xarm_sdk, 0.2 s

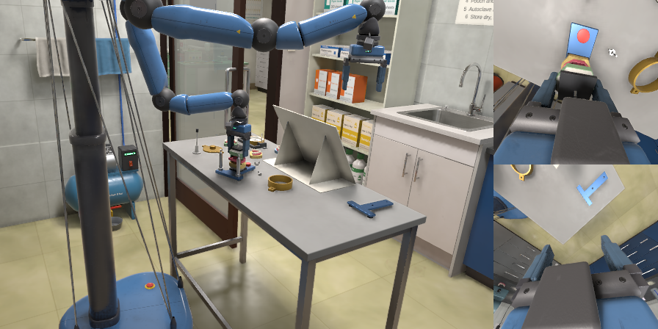R 707 -448 451, 0 0 -100, 94 -35 0, 94. L 462 27 100, 0 0 -100, 58 -81 0, 68. Base. Camera -28 -1563 648, 30 89 -34, 95 -30 4
right.set_servo_cartesian([707.4, -447.6, 451.5, 179.9, 0.0, 69.5])
right.set_gripper_position(850)
left.set_servo_cartesian([462.4, 27.2, 100.2, -179.8, 0.1, 35.8])
left.set_gripper_position(614)
base.move(0.0, 0.0, 0.0)

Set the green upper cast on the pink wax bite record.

right.set_servo_cartesian([707.1, -447.4, 451.7, 179.9, 0.0, 69.5])
left.set_servo_cartesian([462.1, 27.4, 96.9, -179.9, 0.1, 35.8])
left.set_gripper_position(528)
base.move(0.1, 0.1, 0.0)
